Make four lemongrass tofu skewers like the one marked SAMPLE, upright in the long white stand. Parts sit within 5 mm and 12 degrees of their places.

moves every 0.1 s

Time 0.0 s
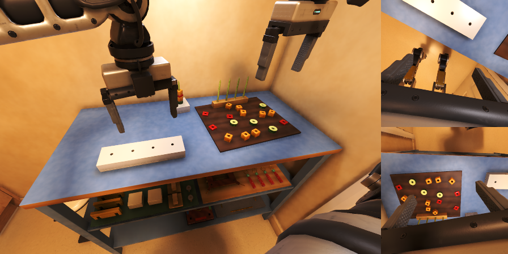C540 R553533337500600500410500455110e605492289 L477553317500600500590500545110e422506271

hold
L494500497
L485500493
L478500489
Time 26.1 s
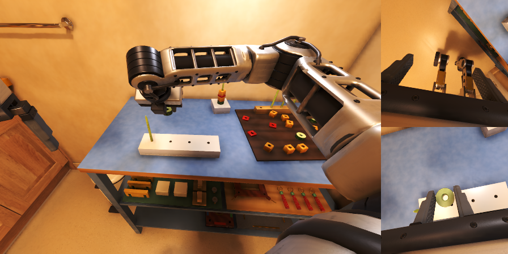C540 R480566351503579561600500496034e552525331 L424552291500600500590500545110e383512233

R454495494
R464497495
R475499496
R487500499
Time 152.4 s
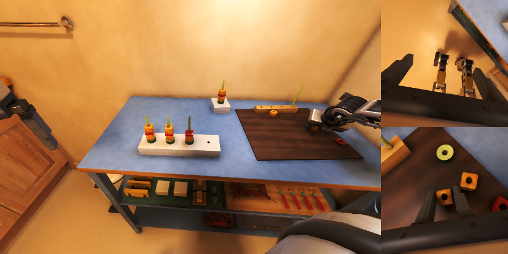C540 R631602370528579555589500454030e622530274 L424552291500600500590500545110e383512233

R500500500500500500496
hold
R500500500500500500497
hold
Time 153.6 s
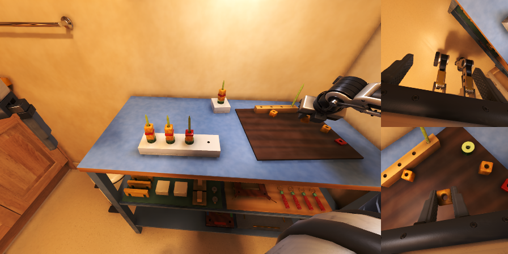C540 R610586367526579556591500458025e623530269 L424551291500600500590500545110e383512233

R451482493499495500500
R450484492499495500500
R449485492500494500500
R448486493500494500500e496505519
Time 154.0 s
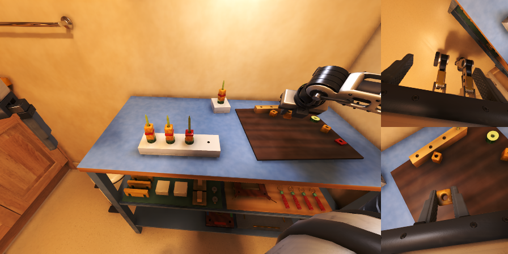C540 R588578363521579558594500466025e622530274 L424551291500600500590500545110e383512233

R448487493500494500500
R448487494500493501500
R449488493500493501500
R448489493500493500500
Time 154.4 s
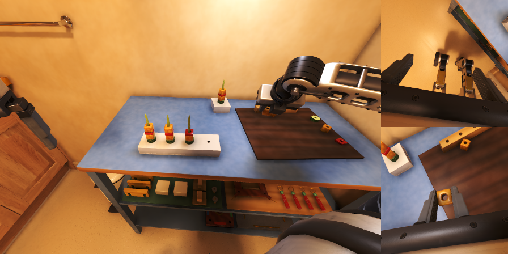C540 R565572360515579560597500476025e618531286 L424551291500600500590500545110e383512233

R448490493500494500500
R448491492500494500500
R448491491500494500500e473497540
R448491490499494500500e469494539 Le500497500
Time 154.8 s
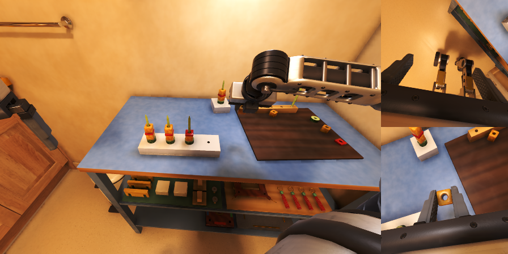C540 R541569356509579561599500485025e608532303 L424552291500600500590500545110e383512233

R448492489499494500500e465495537
R448493489500494500500e461495535
R448493489500495501500e455497533
R449493489500496501500e453495529
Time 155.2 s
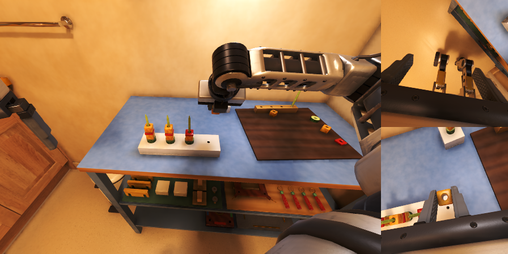C540 R518565350504579561600500493025e590529319 L424551291500600500590500545110e383512233

R450495490500497500500
R457496492500498500500
R467499494
R480500497e478493506
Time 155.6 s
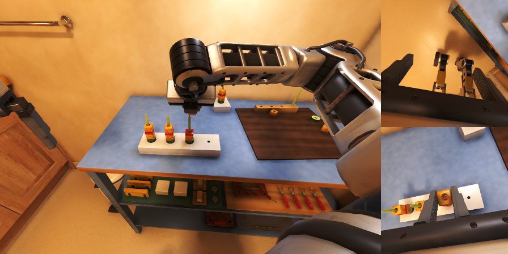C540 R501563347503579561600500495025e571527328 L424551291500600500590500545110e383511233

R492500499
hold
hold
hold
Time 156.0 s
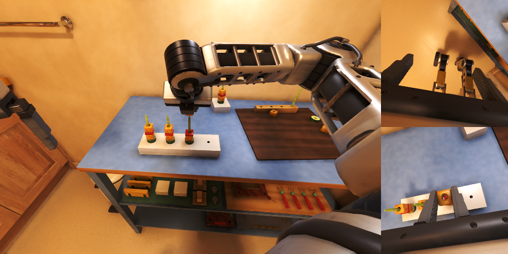C540 R500564347503579561600500496025e569525328 L424551291500600500590500545110e383512233

R500509500
R500520501
R500532501
R500539500
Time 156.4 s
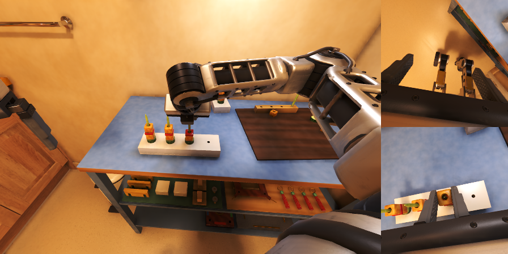C540 R500574347503579561600500495025e569529328 L424551291500600500590500545110e383512233

R500534500
R500524500
R499512500
R500503500
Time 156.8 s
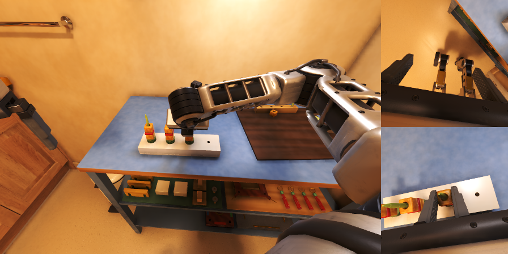C540 R500583347503579561600500496025e569535328 L424551291500600500590500545110e383512233

hold
hold
R500500500500500500516
hold
hold
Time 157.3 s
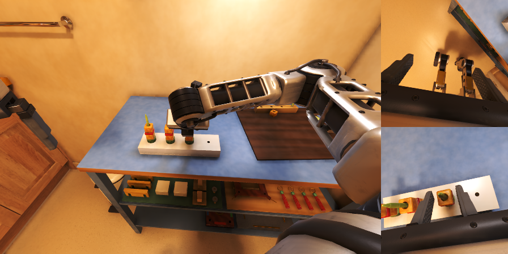C540 R500583347503579561600500496041e569535328 L424551291500600500590500545110e383512233

hold
R500499498
R500491492
R500480486
